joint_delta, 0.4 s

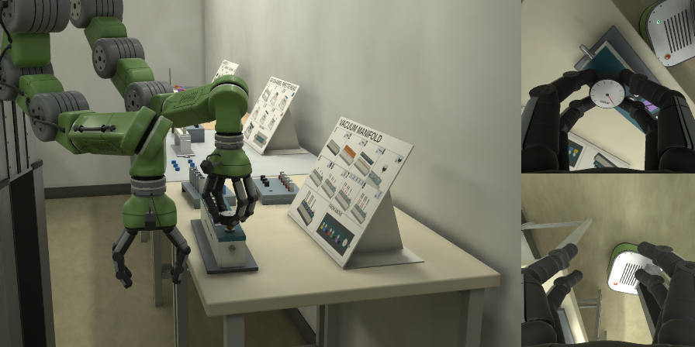R joints 43 -28 82 43 139 120 -99, 366 -462 934, 0 0 -100, -96 -27 0, 68, tips 18 -42 146, 18 42 146, -18 42 146, -18 -42 147. L joints -45 41 3 60 133 130 149, 475 -201 964, 0 0 -100, -87 49 0, 25, tips 19 19 147, 18 -21 147, -18 -21 147, -18 19 147. Torso joints 815. Base. Camera 634 -1548 1384, -7 97 -23, 100 7 0

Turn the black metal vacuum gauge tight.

R500500500500500500500501t500500500i500501500m500500500r500499500 L501500498495506490468483t500496498i500511497m500509496r500492496 B500500500
